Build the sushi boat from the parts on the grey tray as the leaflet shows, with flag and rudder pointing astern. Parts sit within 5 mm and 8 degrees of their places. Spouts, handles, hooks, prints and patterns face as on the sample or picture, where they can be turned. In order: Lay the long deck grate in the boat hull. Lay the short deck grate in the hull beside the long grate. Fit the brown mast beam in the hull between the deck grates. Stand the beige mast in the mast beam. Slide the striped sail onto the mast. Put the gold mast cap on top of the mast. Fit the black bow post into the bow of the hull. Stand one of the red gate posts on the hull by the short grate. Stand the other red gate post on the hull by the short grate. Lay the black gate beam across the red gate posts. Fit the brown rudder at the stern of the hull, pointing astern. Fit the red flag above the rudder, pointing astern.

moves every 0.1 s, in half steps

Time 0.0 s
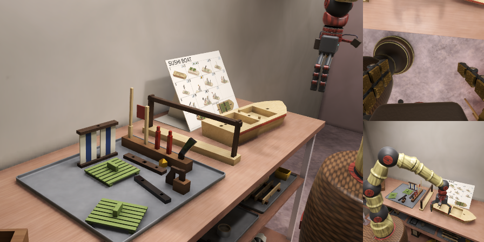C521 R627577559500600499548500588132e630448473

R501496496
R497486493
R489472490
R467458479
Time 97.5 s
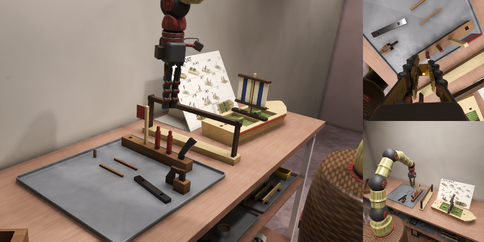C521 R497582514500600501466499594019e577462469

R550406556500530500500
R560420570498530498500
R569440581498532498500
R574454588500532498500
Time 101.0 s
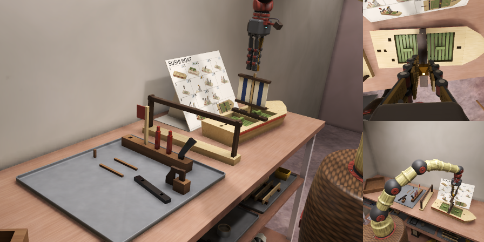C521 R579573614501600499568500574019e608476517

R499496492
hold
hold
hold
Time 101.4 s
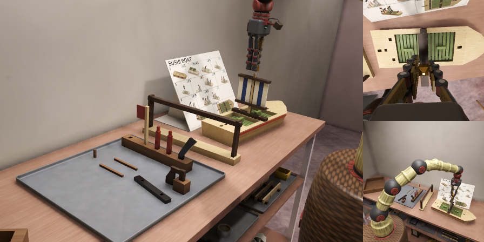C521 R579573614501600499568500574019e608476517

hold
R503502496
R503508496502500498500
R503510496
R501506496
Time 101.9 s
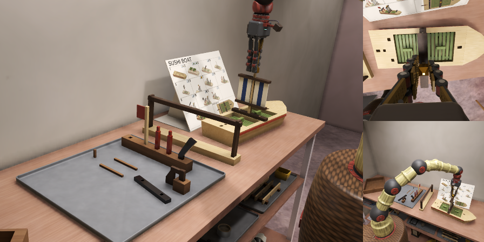C521 R579574614501600499568500573019e607476517

R501502496
R501502496
R500504498
R500508498
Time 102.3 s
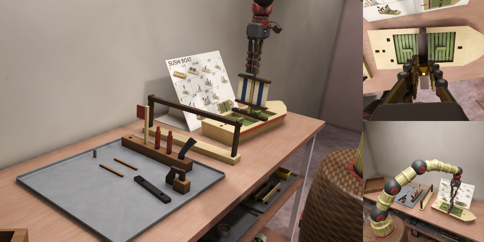C521 R579576614501600500568499573019e607476517

hold
hold
hold
R503508496
R503512494498500500500
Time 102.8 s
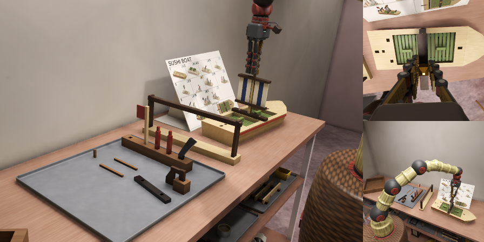C521 R579576614501600500568499573019e607477517

R503514494
R501514494
R501514494
hold
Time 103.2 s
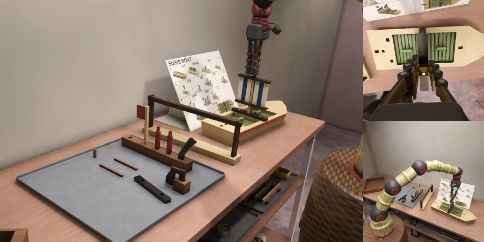C521 R579577614502600499568499573019e607477518

hold
R503518496498500502500
R503522496
R505526497496500501500
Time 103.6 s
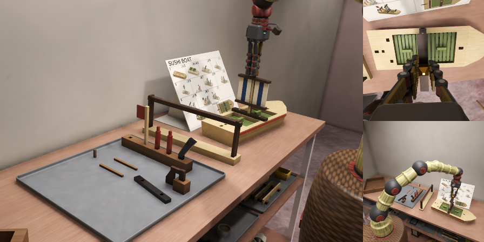C521 R579578614501600498568500574019e607478519

R503526494
hold
hold
R501514494500500500500
R501508494
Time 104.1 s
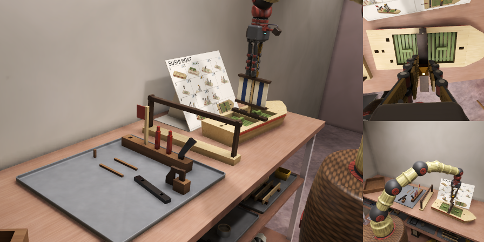C521 R579579614501600498568501574019e607479519

R501504494502500502500
R501500494
R503498494
R503496494
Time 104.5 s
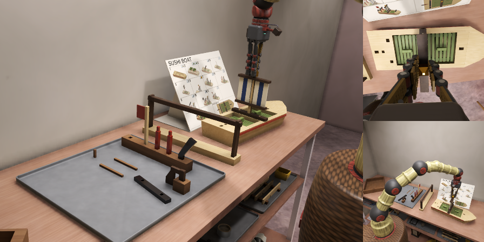C521 R579578614500600498568501574019e607478518

hold
R501494494
hold
hold
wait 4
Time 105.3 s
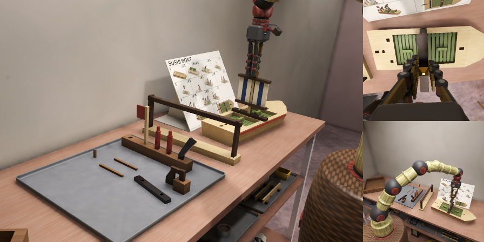C521 R579578614500600498568501574019e608477518

hold
R501494496500500500515
hold
hold
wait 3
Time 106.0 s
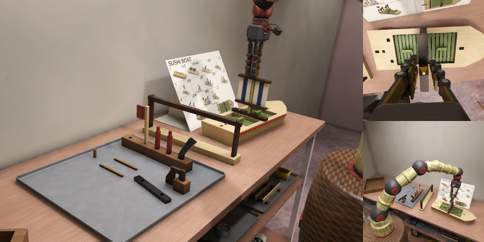C521 R579578614500600499568501574030e608477518

hold
hold
hold
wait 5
R503478496
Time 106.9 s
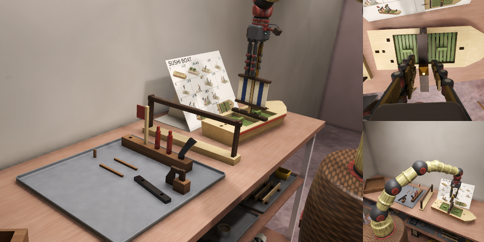C521 R579578614500600498568501574034e608478518

R503456496
R499438494502500500500
R494436487
R483446467
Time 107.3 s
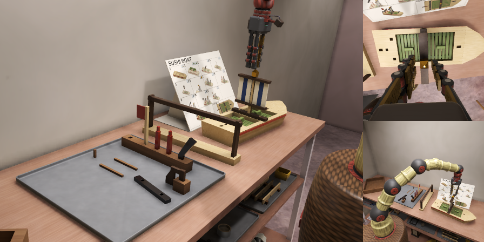C521 R579569613500600499568501574034e608474515

R468462447
R451480422
R441492406502498502500
R437502397
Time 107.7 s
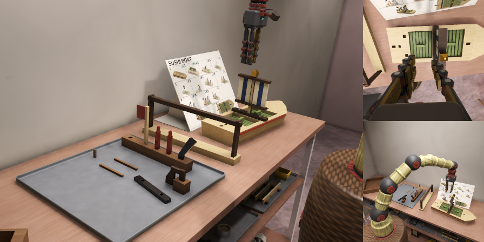C521 R570564600500600500567500574034e606466505

R437508397503498505500
R436514399503496505500
R438518400
R438520400501498504500
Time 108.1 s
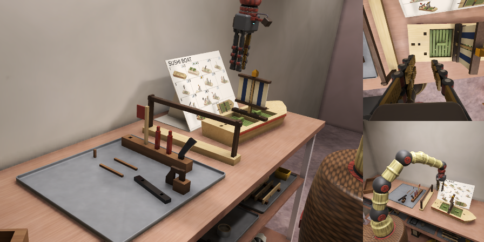C521 R557567580498600503566500575034e604459491

R436522401501498504497
R438524400501496504500
R438524400501496504496
R438526400501498504500
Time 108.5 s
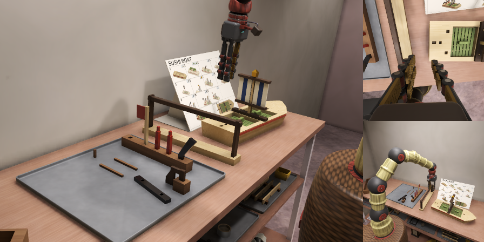C521 R545573560495600504564500576034e602455480

R438526402503498505500
R438528402503498505500
R438530402501496504500
R438532404501496506500
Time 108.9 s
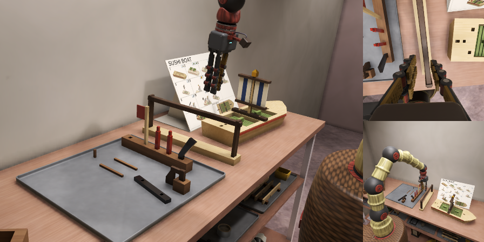C521 R532579541493600507563499577030e599454472

R440536404
R441538406501498504497
R443542406501498504497
R446546415501498504497
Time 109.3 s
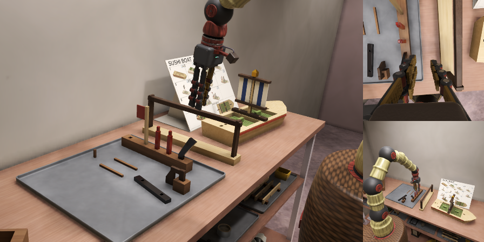C521 R521586524491599508562499578030e594455466

R454550426499498504497
R467548449
R481540467
R490528484
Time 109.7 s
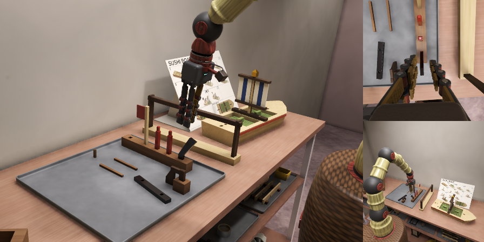C521 R512597510490599509561499579027e587458464

R497518493
R500508500
hold
hold
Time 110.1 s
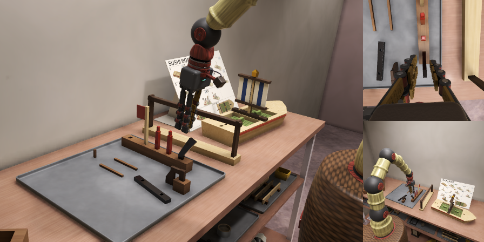C521 R512600509489599508561500579027e586460465

R504496501
hold
R504506501
R502524500
R504544501
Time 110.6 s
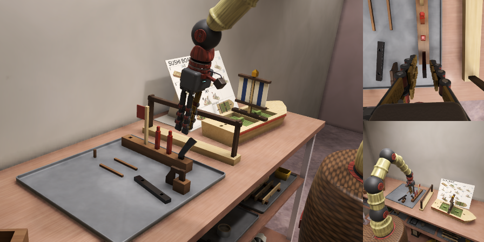C521 R512602510489599508561500579027e585460466

R504554501
R504558501
R502558500
R502552500
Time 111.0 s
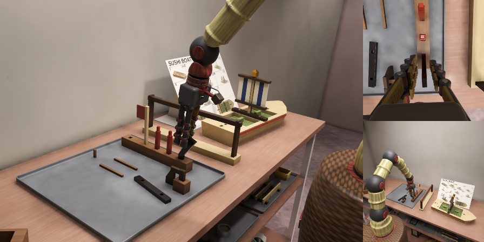C521 R512614510489599508561500579027e579466469

R504544499
R504530501
R504522501
R502512500
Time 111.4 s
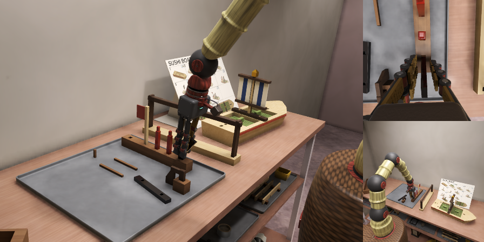C521 R512622510489599508561500579027e575470471

hold
hold
R502498500500500500473
hold
hold
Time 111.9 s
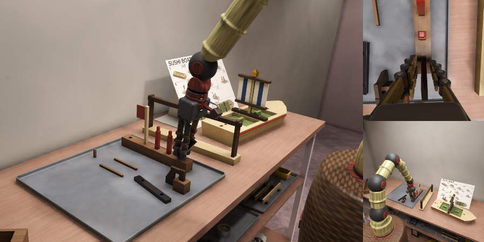C521 R512623510489599508561500579027e575471472

hold
hold
hold
hold
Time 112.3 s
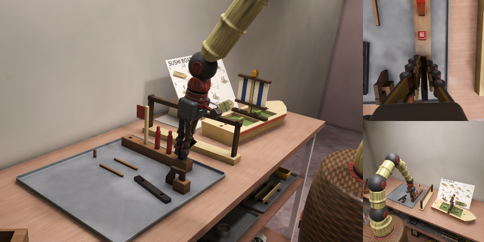C521 R512623510489599508561500579010e575471472

hold
hold
hold
hold
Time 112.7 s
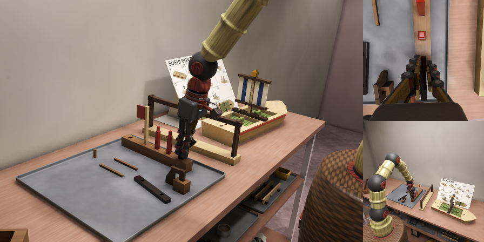C521 R512623510489599508561500579009e575471472

hold
hold
hold
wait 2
R504496503
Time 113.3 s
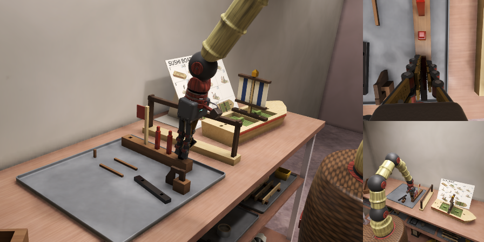C521 R512623510489599508561500579009e575471472

hold
hold
hold
R504480501
R504464501
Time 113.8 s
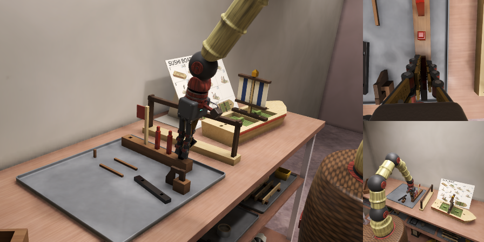C521 R512623510489599508561500579009e575470471

R504450501
R502452502
R502460502
R502472502
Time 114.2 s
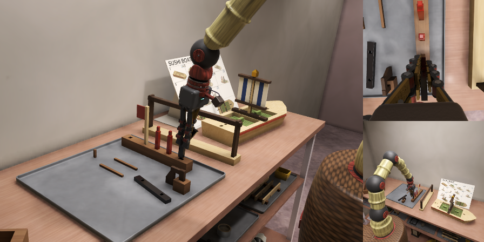C521 R512613510489599509561500579009e579466469

R502484500
hold
hold
hold
R506476501
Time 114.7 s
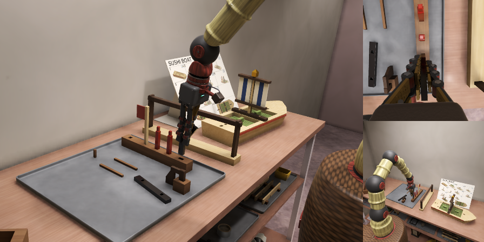C521 R512612510489599508561500579009e580465469

R511452506
R526422518500496500500
R544408531500492500500
R562406548500486500500
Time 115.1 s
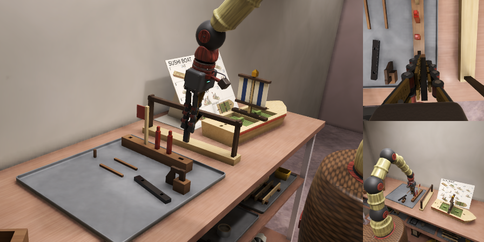C521 R516599513489599508559500581009e589458466

R574416558500480498500
R579428567500474498500
R582438571500470498500
R585444578500470498500
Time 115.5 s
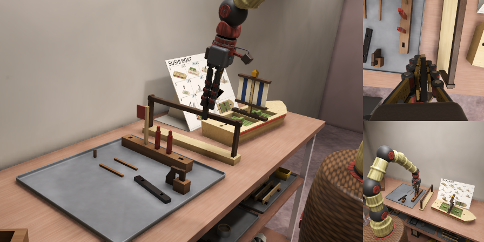C521 R531585525487599506545500589009e602452465

R587448580500470498500
R587454582500470498500
R586460584502470498500
R584464586502470498500
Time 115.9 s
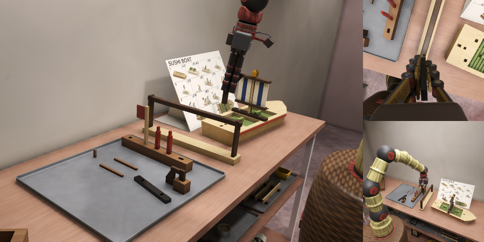C521 R547575541486599503526501597009e609450468

R584466589502470498500
R581466591501470496500
R579468593502470498500
R577472595502470498500
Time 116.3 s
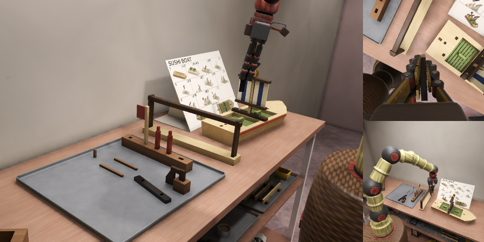C521 R563569559486599500505501600009e613451476

R576472596502470498500
R574472596502470498500
R571474596502470498500
R568476597502470498500
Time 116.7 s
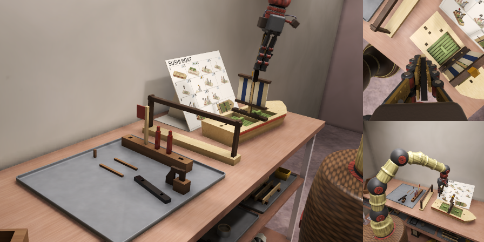C521 R578564579486599497484500599009e616455488

R566480601500470498500
R563486603502470498500
R561492604502470498500
R559500604502470498500
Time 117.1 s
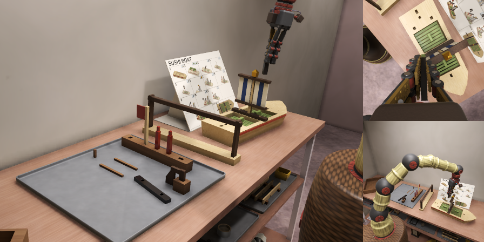C521 R590562600488599494464501593009e618464504

R557508604502470498500
R553522603502470500500
R549534603502472500500
R544552596502472500500
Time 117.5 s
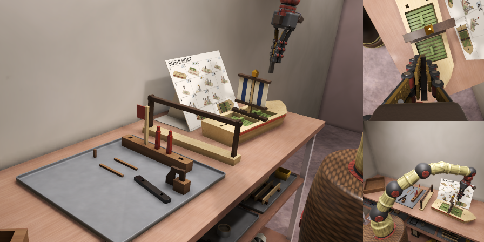C521 R601566622489599492445501584009e621480524

R537568587502470498500
R529584573504472499500
R523596560504476501500
R516606541502482500500
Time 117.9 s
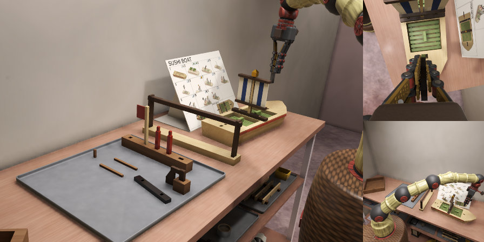C521 R608582638491599490430501572009e622503540

R512608526502488500500
R504594511
R502572502
R498548498
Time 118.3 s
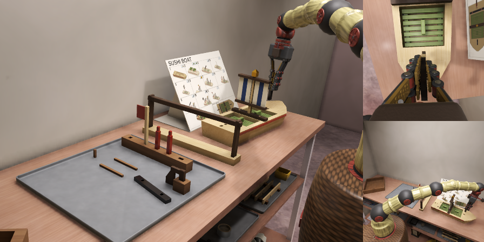C521 R609601642491599490427501568009e623516545

R499534496
R499524496
R501516494
R501506494
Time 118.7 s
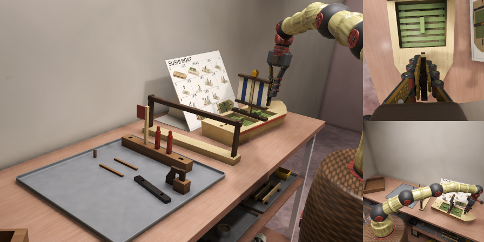C521 R609608642491599490427500568009e623519545

hold
hold
hold
hold
R499496492
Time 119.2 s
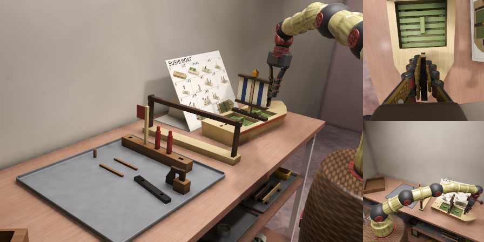C521 R609608642491599490427500568009e623519545

hold
hold
hold
hold
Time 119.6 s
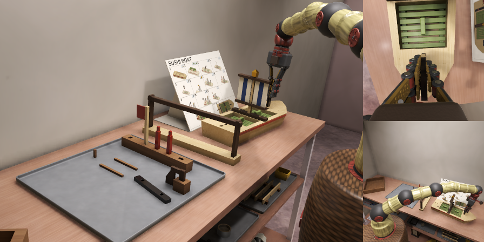C521 R609608642491599490427500568009e623518545

R501502496
R501506496
R501508496
R501504496
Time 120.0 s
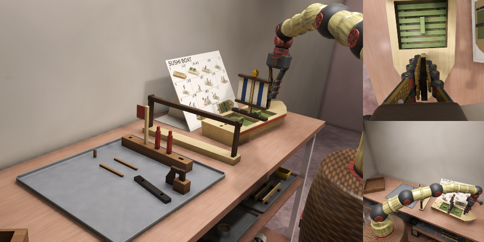C521 R609610642491599490427500568009e623519545

R501502496
R501502494
R501504494
R501506494
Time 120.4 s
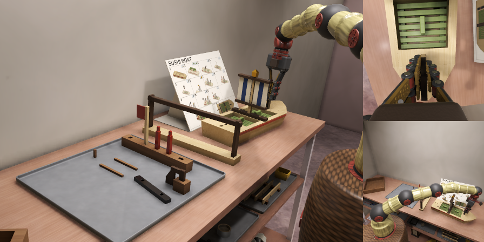C521 R609611642491599490427500568009e623519545

R501508496
R501512494
R501514494
R501516492498500500500
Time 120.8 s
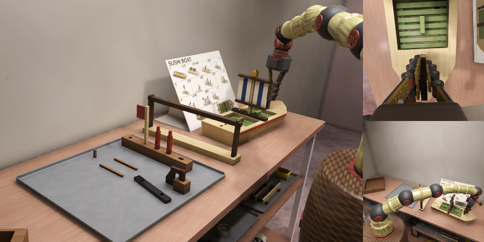C521 R609612642491599491427500568009e623520546

R501516492
hold
hold
R501520492500498498500
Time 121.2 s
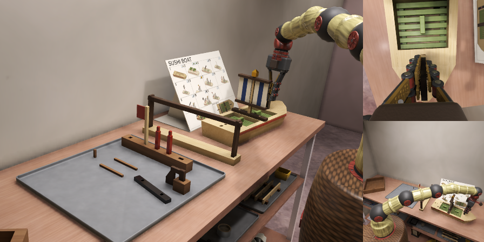C521 R609612642491599490427500568009e623522546

R501528492
R501534490
R501538490
R501538490
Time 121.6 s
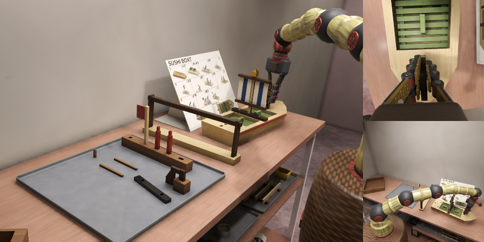C521 R609615642492599491426500567009e622523546

R501536490
R501532490
R501530490
hold
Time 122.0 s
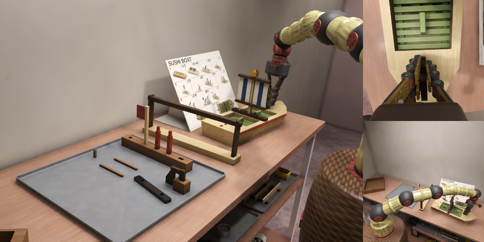C521 R609618642492599491426500567009e622524547

hold
R501514492
R501508492
R501504494
R501500494500500500500
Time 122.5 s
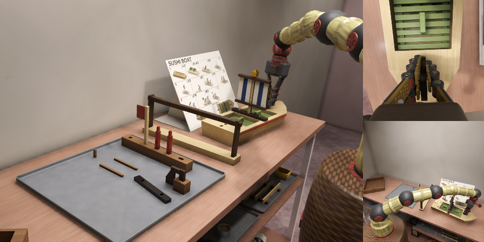C521 R609618642492599490426501567009e622524547

R501498496
R501494496
hold
R501494496502500500500
